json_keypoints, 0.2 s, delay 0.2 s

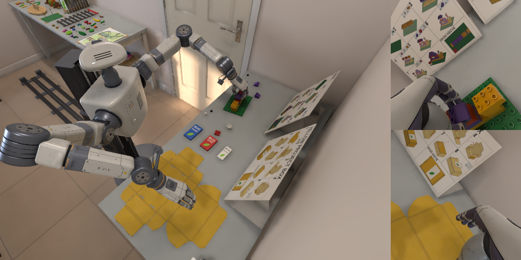R 461 -377 131, 0 0 -100, 100 0 0, 96, tips 15 -12 123, 21 106 124, 4 106 125, -13 107 122, -28 104 102. L 632 318 78, 4 14 -99, -97 24 -1, 25, tips 14 -25 124, 23 -65 125, 5 -66 125, -10 -43 56, -22 -42 51. Base. Camera 614 -660 930, -16 61 -78, 97 24 -2
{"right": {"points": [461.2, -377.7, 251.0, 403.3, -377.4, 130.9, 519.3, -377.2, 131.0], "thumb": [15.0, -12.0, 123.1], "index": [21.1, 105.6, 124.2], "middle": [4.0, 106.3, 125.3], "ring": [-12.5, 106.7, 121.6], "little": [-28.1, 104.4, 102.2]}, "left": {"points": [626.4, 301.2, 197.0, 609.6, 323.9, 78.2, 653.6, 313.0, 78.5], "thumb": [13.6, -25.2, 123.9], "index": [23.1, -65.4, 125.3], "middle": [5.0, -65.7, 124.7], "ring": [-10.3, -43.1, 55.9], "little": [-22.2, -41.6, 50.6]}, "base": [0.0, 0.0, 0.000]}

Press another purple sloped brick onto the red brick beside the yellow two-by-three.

{"right": {"points": [462.9, -377.0, 250.3, 404.8, -376.8, 130.4, 520.8, -376.7, 130.2]}, "left": {"points": [626.7, 302.6, 191.8, 615.8, 323.4, 73.1, 646.2, 316.0, 73.1], "thumb": [14.3, -34.4, 121.8], "index": [22.3, -60.8, 124.6], "middle": [5.0, -61.3, 123.8], "ring": [-10.7, -42.6, 55.6], "little": [-21.8, -41.6, 50.5]}}
